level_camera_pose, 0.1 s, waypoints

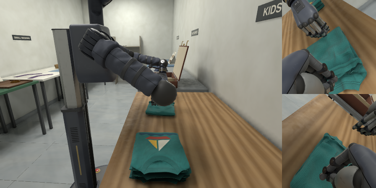R 77 373 985, -4 100 5, 9 -4 99, 0, tips 13 53 121, 24 45 123, 4 56 126, -12 48 122, -28 50 109. L 136 340 1187, -6 100 1, 12 0 99, 0, tips 15 -48 121, 23 -54 127, 4 -48 124, -12 -51 122, -28 -53 109. Base. Camera 443, 0 29 96, 100 2 0
R519593496496600505509496599000t500500500i500500500m500500500r500500500l500500500 L534585547494600501512500599000t500500500i500500500m500500500r500500500l500500500 B500500500

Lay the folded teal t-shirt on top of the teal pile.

R518588498497600503510497599000t500493502i499504502m499497499r500502500l500503500 L542580547490599501509500600000t499503501i499503499m500498501
